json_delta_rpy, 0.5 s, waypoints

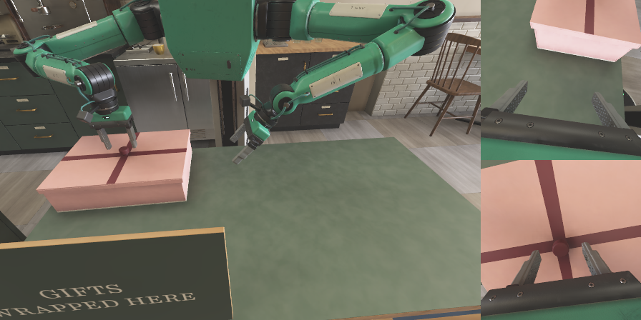R 471 -207 145, 0 -1 -100, 30 -95 1, 70. L 407 154 132, 20 -63 -75, -95 -30 1, 109. Base. Camera 985 304 541, -77 -18 -61, -21 98 -2

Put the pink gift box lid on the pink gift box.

{"right": {"position": {"x": -16.5, "y": -37.8, "z": 58.6}, "rotation": {"roll": 1.8, "pitch": -2.8, "yaw": 3.7}, "grip": 0.74}, "left": {"position": {"x": -0.1, "y": 0.1, "z": 0.1}}, "base": {"forward": 0.1, "left": -0.1, "turn_left": 0.0}}
